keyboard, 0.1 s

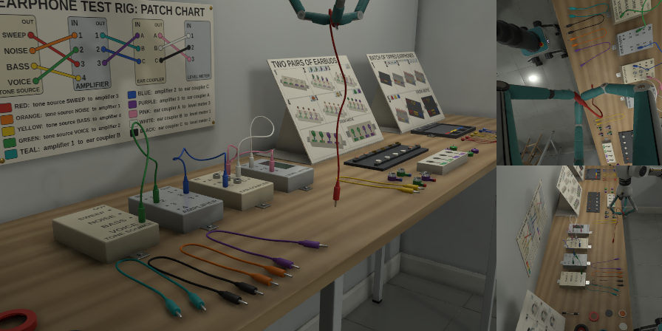R 124 1 754, 0 100 -9, -7 9 99, 11, tips 0 -16 166, 9 5 166, -9 4 166. Base. Camera 318, 0 25 97, 100 0 0

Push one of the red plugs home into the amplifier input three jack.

> x11
